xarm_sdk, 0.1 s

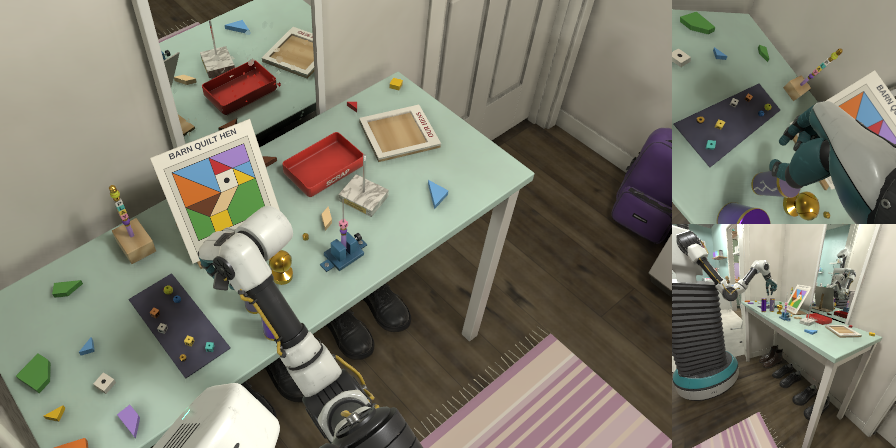R 534 -250 940, 0 0 -100, 94 35 0, 12, tips 15 28 124, 15 66 125, 7 44 74, -10 40 66, -21 39 59. Base. Camera -173 28 2019, 49 -38 -78, -63 -78 -2
arm.set_servo_cartesian([533.6, -250.2, 939.9, 179.8, -0.1, 110.3])
arm.set_gripper_position(104)
arm.move_thumb(15.2, 28.0, 124.3)
arm.move_index(15.2, 65.9, 125.3)
arm.move_middle(6.6, 43.6, 73.9)
arm.move_ring(-10.2, 39.9, 66.3)
arm.move_little(-21.3, 39.4, 59.2)
base.move(0.0, 0.0, 0.0)

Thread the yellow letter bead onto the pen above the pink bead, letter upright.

arm.set_servo_cartesian([537.1, -205.5, 906.1, 179.9, -0.2, 113.8])
arm.set_gripper_position(103)
arm.move_thumb(15.3, 27.8, 124.3)
arm.move_index(15.0, 66.0, 125.9)
arm.move_middle(6.6, 43.7, 74.1)
arm.move_ring(-10.3, 39.8, 66.3)
arm.move_little(-21.0, 39.4, 59.2)
base.move(0.0, 0.2, 0.0)
